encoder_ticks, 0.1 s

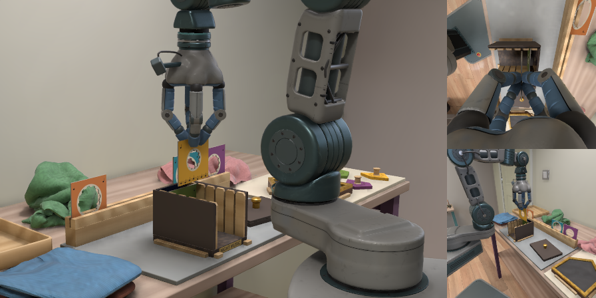R joints 45 -17 -17 118 0 79 42, 397 -232 987, 0 0 -100, 35 -94 0, 5, tips 0 -11 158, 12 0 158, 0 13 157, -12 0 157. Torso joints 494. Base. Camera 61 1061 1248, 21 -96 -21, -98 -21 2
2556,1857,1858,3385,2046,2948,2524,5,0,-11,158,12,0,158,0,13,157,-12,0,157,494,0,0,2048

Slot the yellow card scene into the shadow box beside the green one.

2558,1868,1865,3393,2013,2937,2543,0,0,-4,154,2,0,153,0,5,153,-4,0,153,494,0,0,2048
